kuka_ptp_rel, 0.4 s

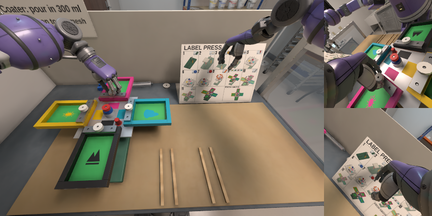R joints 142 59 -109 86 93 -55 14, 618 -304 228, 0 0 -100, 97 25 0, 39, tips 15 20 124, 24 73 125, 6 74 125, -10 40 66. L joints 125 41 -101 64 134 -88 -95, 545 202 154, 0 0 -100, 44 90 0, 22, tips 16 -29 124, 24 -66 125, 6 -66 125, -10 -43 56. Torso joints 389. Base. Head -3 50. Camera 177 -3 465, 65 -3 -76, -4 -100 0

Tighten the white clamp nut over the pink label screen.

R: PTP_REL {A1 0.01, A2 -0.03, A3 -0.04, A4 0.13, A5 -0.12, A6 0.01, A7 0.18}
R: GRIP(39.3)
L: PTP_REL {A1 -0.67, A2 -14.51, A3 -2.36, A4 -16.36, A5 -7.79, A6 -21.78, A7 -36.56}
L: GRIP(6.9)
L: SET_thumb({thumb_x -0.1, thumb_y 10.9, thumb_z 4.0})
L: SET_index({index_x 0.7, index_y -5.1, index_z 1.8})
L: SET_middle({middle_x 0.0, middle_y -4.9, middle_z 2.2})
